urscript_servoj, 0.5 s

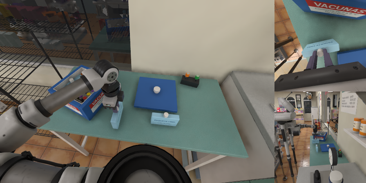R joints -95 91 83 135 84 94 49, 538 154 110, 0 -1 -100, 100 0 0, 21. Torso joints 613. Base. Head 8 50. Camera 247 11 600, 64 9 -77, 14 -99 0
servoj([-1.6608, 1.5935, 1.4500, 2.3615, 1.4599, 1.6361, 0.8616])
rq_move(207)
set_torso([0.613])
set_base([0.000, 0.000, 0.0000])
set_head([0.1377, 0.8738])

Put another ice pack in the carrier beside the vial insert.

servoj([-1.6611, 1.7648, 1.2150, 2.2594, 1.1835, 1.7097, 0.9150])
rq_move(234)
set_base([0.000, 0.000, 0.0001])
